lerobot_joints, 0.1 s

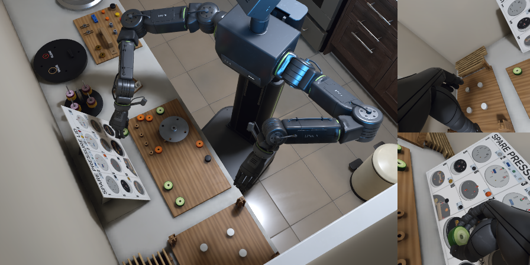R joints 72 58 -83 99 62 -49 29, 577 -241 126, 1 0 -100, 94 34 1, 29, tips 12 17 105, 20 58 105, 6 60 105, -9 34 48, -18 34 43. L joints 138 70 -125 123 79 -67 54, 482 279 316, 0 0 -100, -100 0 0, 81, tips 13 10 103, 18 -89 104, 3 -90 105, -11 -90 102, -24 -88 86. Torso joints 737. Base. Camera 969 443 1515, -37 -28 -88, -63 77 2
{"right_j1.pos": 71.7, "right_j2.pos": 57.8, "right_j3.pos": -82.7, "right_j4.pos": 98.9, "right_j5.pos": 62.1, "right_j6.pos": -49.0, "right_j7.pos": 28.5, "right_grip.pos": 37, "right_thumb_x.pos": 12.1, "right_thumb_y.pos": 17.1, "right_thumb_z.pos": 104.5, "right_index_x.pos": 19.9, "right_index_y.pos": 58.4, "right_index_z.pos": 105.4, "right_middle_x.pos": 5.5, "right_middle_y.pos": 59.9, "right_middle_z.pos": 105.3, "right_ring_x.pos": -8.5, "right_ring_y.pos": 34.1, "right_ring_z.pos": 48.0, "right_little_x.pos": -17.6, "right_little_y.pos": 33.9, "right_little_z.pos": 43.3, "left_j1.pos": 138.0, "left_j2.pos": 69.8, "left_j3.pos": -125.5, "left_j4.pos": 123.0, "left_j5.pos": 79.0, "left_j6.pos": -67.0, "left_j7.pos": 54.3, "left_grip.pos": 100, "left_thumb_x.pos": 12.6, "left_thumb_y.pos": 10.3, "left_thumb_z.pos": 103.3, "left_index_x.pos": 17.7, "left_index_y.pos": -89.1, "left_index_z.pos": 104.2, "left_middle_x.pos": 3.3, "left_middle_y.pos": -89.6, "left_middle_z.pos": 105.2, "left_ring_x.pos": -10.5, "left_ring_y.pos": -90.1, "left_ring_z.pos": 102.1, "left_little_x.pos": -23.7, "left_little_y.pos": -87.9, "left_little_z.pos": 85.7, "t1.pos": 737.3, "forward.pos": 0.0, "left.pos": 0.0, "turn_left.pos": 0.0}

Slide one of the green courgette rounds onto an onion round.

{"right_j1.pos": 73.9, "right_j2.pos": 65.3, "right_j3.pos": -80.6, "right_j4.pos": 97.9, "right_j5.pos": 66.4, "right_j6.pos": -51.2, "right_j7.pos": 27.4, "right_grip.pos": 18, "right_thumb_x.pos": 13.1, "right_thumb_y.pos": 26.1, "right_thumb_z.pos": 102.5, "right_index_x.pos": 19.9, "right_index_y.pos": 53.6, "right_index_z.pos": 104.4, "right_middle_x.pos": 5.5, "right_middle_y.pos": 54.9, "right_middle_z.pos": 103.3, "right_ring_x.pos": -8.8, "right_ring_y.pos": 34.4, "right_ring_z.pos": 47.9, "right_little_x.pos": -17.6, "right_little_y.pos": 34.8, "right_little_z.pos": 42.4, "left_j1.pos": 138.0, "left_j2.pos": 69.8, "left_j3.pos": -125.5, "left_j4.pos": 123.0, "left_j5.pos": 78.9, "left_j6.pos": -66.9, "left_j7.pos": 54.3, "left_grip.pos": 100, "left_thumb_x.pos": 12.6, "left_thumb_y.pos": 10.3, "left_thumb_z.pos": 103.3, "left_index_x.pos": 17.7, "left_index_y.pos": -89.1, "left_index_z.pos": 104.2, "left_middle_x.pos": 3.3, "left_middle_y.pos": -89.6, "left_middle_z.pos": 105.2, "left_ring_x.pos": -10.5, "left_ring_y.pos": -90.1, "left_ring_z.pos": 102.1, "left_little_x.pos": -23.7, "left_little_y.pos": -87.9, "left_little_z.pos": 85.7, "t1.pos": 737.9, "forward.pos": 0.1, "left.pos": 0.1, "turn_left.pos": 0.0}
